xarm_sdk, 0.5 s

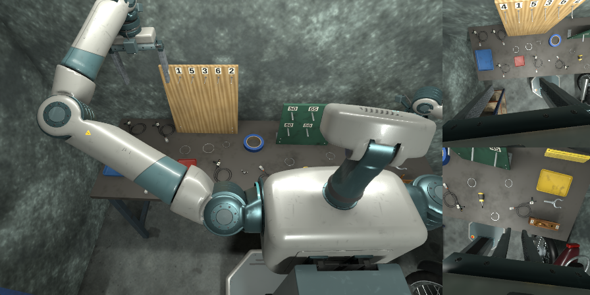R 405 -389 308, 0 0 -100, 0 -100 0, 30. L 519 495 603, 0 0 -100, 0 -100 0, 128. Base. Camera -180 222 1131, 60 3 -80, 0 -100 -5
right.set_servo_cartesian([404.7, -389.3, 308.2, -179.9, -0.1, 0.0])
right.set_gripper_position(197)
left.set_servo_cartesian([519.1, 495.3, 603.3, 179.9, 0.2, 0.0])
left.set_gripper_position(850)
base.move(0.0, 0.0, 0.0)

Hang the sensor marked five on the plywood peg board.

right.set_servo_cartesian([404.5, -389.0, 308.3, -179.9, -0.1, 0.0])
left.set_servo_cartesian([518.9, 495.5, 603.4, 179.9, 0.1, 0.0])
base.move(69.2, -3.2, -3.7)
